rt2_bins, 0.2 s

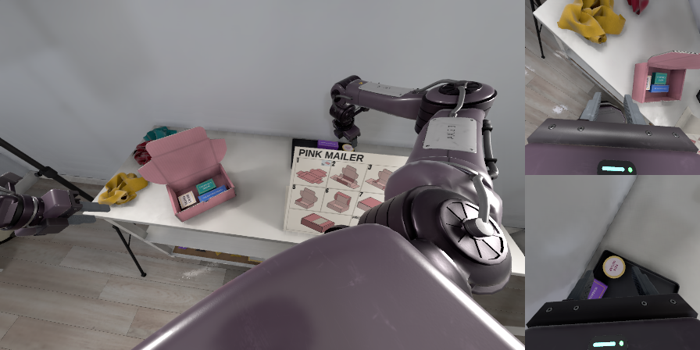R 417 -695 80, -9 -54 -84, -99 16 0, 68. L 536 229 166, 22 -38 -90, -5 -93 37, 41. Base. Head -33 53. Camera 118 -42 612, 51 -33 -80, -54 -84 0

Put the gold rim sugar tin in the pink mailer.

0 126 126 127 127 128 126 97 128 128 128 128 128 128 161 128 128 128 128 128
